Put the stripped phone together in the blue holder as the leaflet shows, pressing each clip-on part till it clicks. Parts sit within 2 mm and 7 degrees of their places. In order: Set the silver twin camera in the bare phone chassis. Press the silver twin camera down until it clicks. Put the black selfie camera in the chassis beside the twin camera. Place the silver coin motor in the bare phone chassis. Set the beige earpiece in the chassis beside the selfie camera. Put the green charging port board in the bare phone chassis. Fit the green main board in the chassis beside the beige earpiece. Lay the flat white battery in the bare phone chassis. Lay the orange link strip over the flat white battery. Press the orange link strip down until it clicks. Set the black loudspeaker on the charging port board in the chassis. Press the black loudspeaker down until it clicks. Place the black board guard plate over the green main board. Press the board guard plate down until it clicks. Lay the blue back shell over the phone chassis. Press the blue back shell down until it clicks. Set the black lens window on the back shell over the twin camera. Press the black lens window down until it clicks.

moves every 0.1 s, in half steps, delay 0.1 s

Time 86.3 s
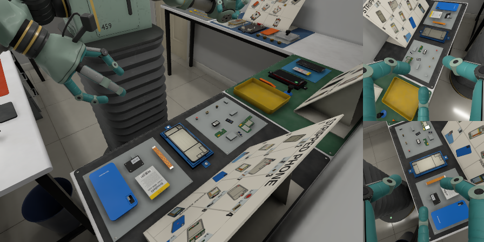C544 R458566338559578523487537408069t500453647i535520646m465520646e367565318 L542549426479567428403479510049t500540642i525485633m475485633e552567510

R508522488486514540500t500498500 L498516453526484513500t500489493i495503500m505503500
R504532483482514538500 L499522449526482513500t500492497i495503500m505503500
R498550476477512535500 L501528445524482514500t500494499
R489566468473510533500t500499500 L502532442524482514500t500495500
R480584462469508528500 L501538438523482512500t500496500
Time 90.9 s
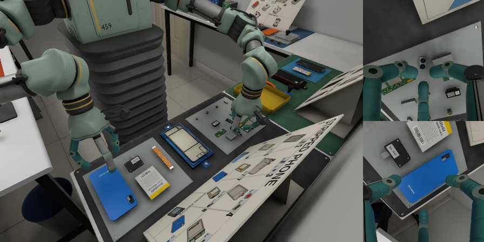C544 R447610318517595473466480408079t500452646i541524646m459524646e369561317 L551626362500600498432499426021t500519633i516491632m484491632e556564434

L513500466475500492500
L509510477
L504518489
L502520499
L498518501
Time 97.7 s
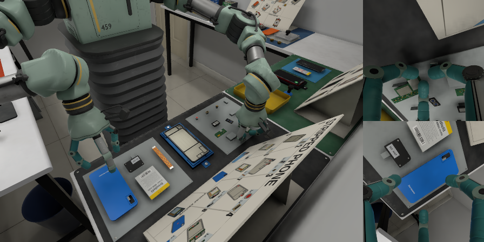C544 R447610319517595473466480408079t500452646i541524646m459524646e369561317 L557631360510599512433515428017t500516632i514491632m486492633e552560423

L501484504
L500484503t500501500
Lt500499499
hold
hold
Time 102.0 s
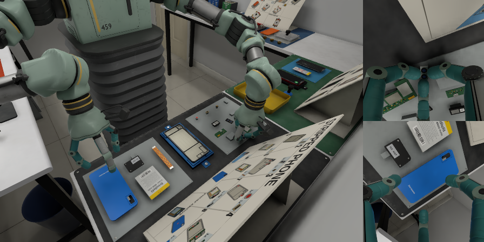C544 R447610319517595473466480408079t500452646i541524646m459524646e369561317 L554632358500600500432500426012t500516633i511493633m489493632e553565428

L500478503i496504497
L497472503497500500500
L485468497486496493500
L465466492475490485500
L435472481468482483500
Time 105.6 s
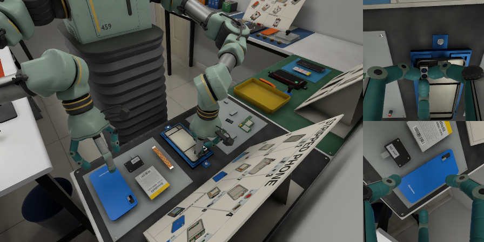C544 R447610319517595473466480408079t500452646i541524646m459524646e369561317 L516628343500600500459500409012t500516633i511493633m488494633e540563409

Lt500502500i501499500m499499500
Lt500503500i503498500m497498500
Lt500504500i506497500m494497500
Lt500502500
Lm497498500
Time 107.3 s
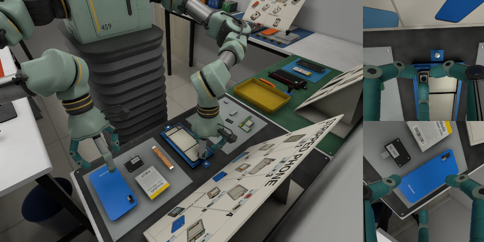C544 R447610319517595473466480408079t500452646i541524646m459524646e369561317 L520626338509599488459492409023t500520633i517490633m483490633e542562410

L498522504
L499522506
L501522504
Lm497499505
Lm496498506
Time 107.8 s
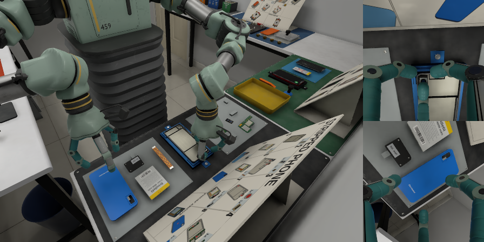C544 R446610319518595473466480408079t500452646i541524646m459524646e369561317 L519628338509599487459492409022t500520633i517490633m485491629e541562410

L503508503
L503498503t500499500m496498507
L503484503m495498508
L503476500
L501478502m495498505
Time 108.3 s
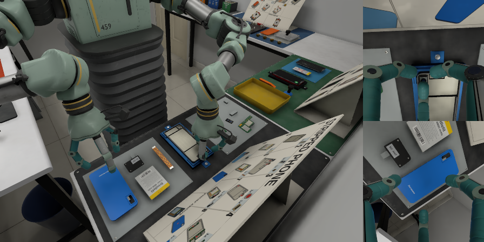C544 R447610318517595473466481408079t500452646i541524646m459524646e369561317 L520627338509599488459492409023t500519633i517490633m483491634e542561410

Lm498499502
Lm501501497
Lm503501496
hold
hold
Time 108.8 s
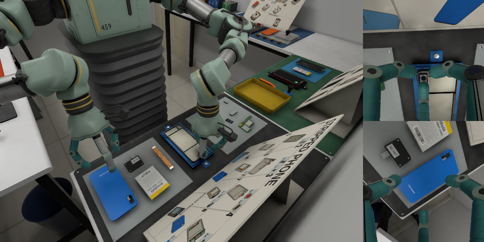C544 R447610319518595473466480408079t500452646i541524646m459524646e369561317 L520625338509599487459492409023t500519632i517490633m483490633e542560410

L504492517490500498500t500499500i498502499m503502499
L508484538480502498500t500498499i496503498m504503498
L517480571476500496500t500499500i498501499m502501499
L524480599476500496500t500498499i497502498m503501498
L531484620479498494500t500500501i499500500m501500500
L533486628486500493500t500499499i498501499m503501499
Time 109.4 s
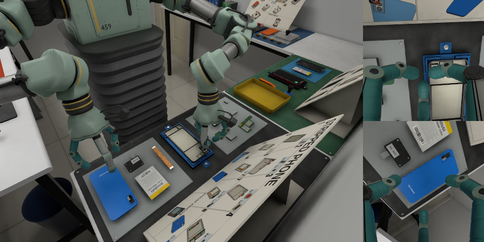C544 R447610319518595473466481408079t500452646i541524646m459524646e369561317 L522623347511596476459482411017t500517632i514492631m486492632e551561422

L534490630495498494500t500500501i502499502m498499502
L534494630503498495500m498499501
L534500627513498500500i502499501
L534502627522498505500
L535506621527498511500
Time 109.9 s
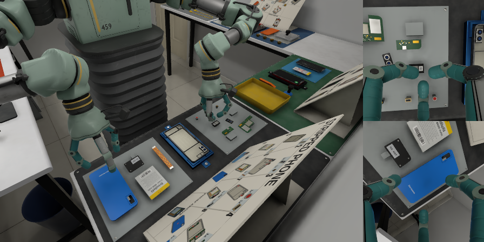C544 R447610319517595473466480408079t500452646i541524646m459524646e369561317 L530621374516595472459480411018t500517633i515492633m486491632e562559447

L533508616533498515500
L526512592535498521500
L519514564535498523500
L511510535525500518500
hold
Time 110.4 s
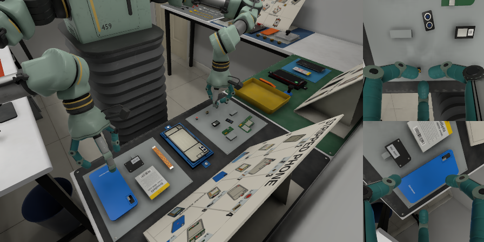C544 R447610319517595473466480408079t500452646i541524646m459524646e369561317 L536624397504600494461496408018t500517633i515491632m485491632e566555462

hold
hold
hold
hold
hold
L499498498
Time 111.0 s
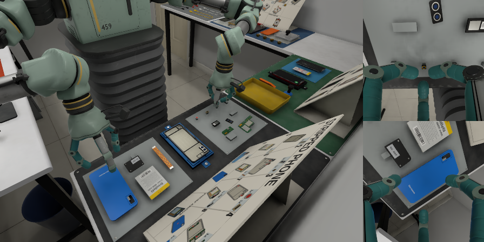C544 R447610319517595473466480408079t500452646i541524646m459524646e369561317 L536624399500600500461500408018t500517633i515491632m485491632e566555462

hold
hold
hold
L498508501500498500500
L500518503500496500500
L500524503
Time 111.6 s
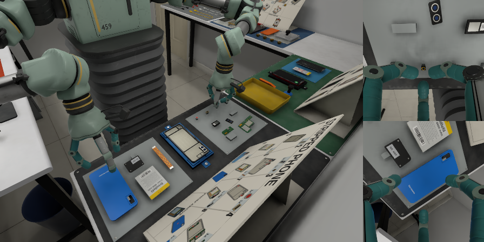C544 R447610319517595473466480408079t500452646i541524646m459524646e369561317 L536625398500600500462500408018t500517633i515491632m485491632e566555461

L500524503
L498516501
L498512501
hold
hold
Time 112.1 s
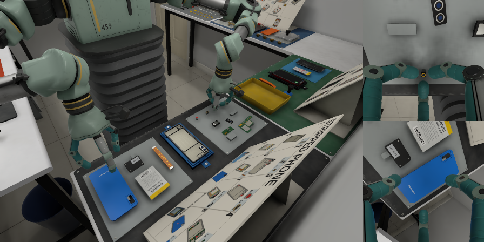C544 R447610319517595473466480408079t500452646i541524646m459524646e369561317 L536630398500600500463500407018t500517633i515491632m485491632e565558461

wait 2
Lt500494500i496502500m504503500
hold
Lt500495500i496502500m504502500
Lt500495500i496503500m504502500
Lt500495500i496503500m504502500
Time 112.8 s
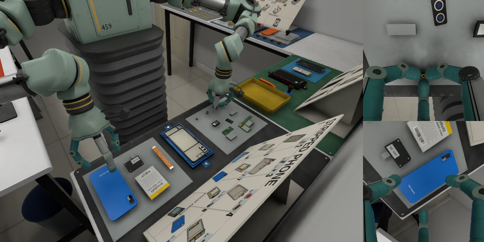C544 R447610319517595473466480408079t500452646i541524646m459524646e369561317 L536630398500600500463500407009t500511633i511493632m489494632e565558461

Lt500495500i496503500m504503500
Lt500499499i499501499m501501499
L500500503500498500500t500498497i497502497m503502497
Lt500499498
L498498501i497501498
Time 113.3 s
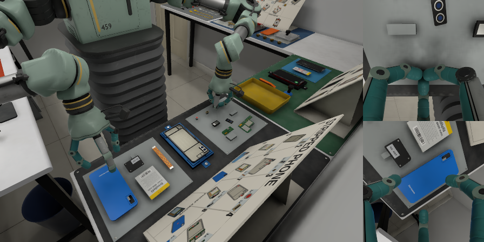C544 R447610319517595473466480408079t500452646i541524646m459524646e369561317 L536630398500600500463500407004t500508633i509495633m491495633e565558461

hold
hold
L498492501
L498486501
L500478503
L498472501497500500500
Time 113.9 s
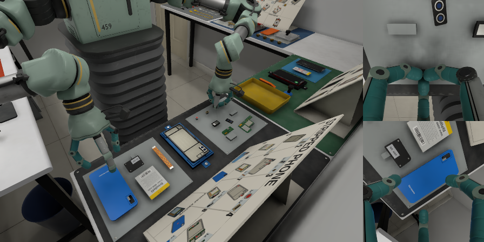C544 R447610319517595473466480408079t500452646i541524646m459524646e369561317 L536629398500600500463500407004t500509633i509495633m491495633e565558461

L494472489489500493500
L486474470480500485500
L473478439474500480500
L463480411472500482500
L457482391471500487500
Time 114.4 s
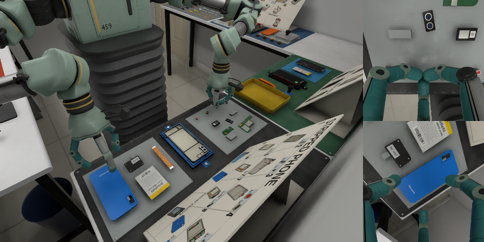C544 R447610319517595473466480408079t500452646i541524646m459524646e369561317 L535624393507599491463494407004t500509633i509495633m491495633e565556459

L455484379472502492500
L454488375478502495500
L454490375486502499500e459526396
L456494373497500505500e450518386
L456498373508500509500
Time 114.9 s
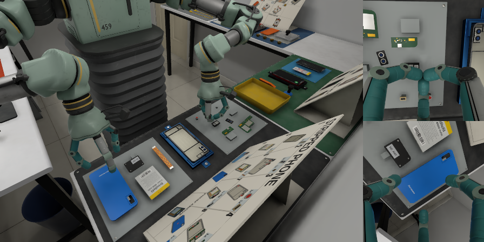C544 R447610319517595473466480408079t500452646i541524646m459524646e369561317 L526621367513596474462481410004t500509633i509495633m491495633e560560439

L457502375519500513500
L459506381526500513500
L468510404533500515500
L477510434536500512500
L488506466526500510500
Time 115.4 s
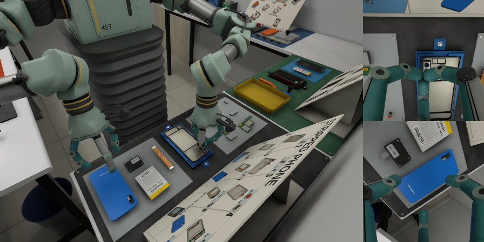C544 R447610318517595473466480408079t500452646i541524646m459524646e369561317 L517623341504599488463491408004t500509633i509495633m491495633e544559412

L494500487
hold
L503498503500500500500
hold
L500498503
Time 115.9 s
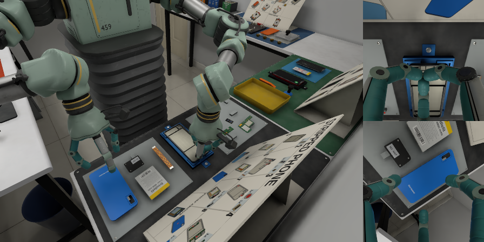C544 R447610319517595473466480408079t500452646i541524646m459524646e369561317 L515624337500600500463500407004t500509633i509495633m491495633e537557404

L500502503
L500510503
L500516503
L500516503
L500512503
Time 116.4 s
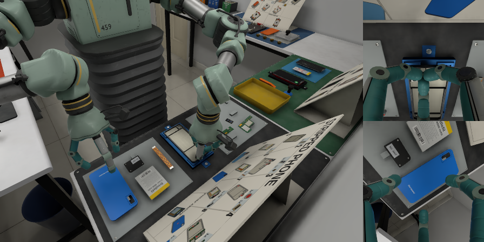C544 R447610318517595473466480408079t500452646i541524646m459524646e369561317 L515626337500600500463500407004t500509633i509495633m491495633e537558404

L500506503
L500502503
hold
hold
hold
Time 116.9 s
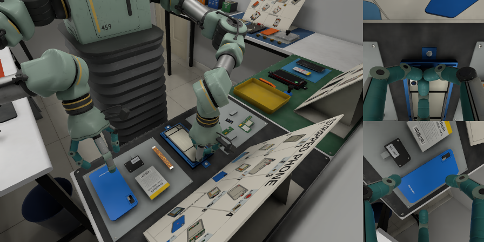C544 R447610319517595473466480408079t500452646i541524646m459524646e369561317 L515628337500600500463500407004t500509633i509495633m491495633e536559404

hold
hold
L501496504
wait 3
Lm502501498
Lt500499500i499500500m501500500
Lt500501500i501500500m499500500
Lt500503500i502499500m498499500
Lt500504500i504498500m497498500
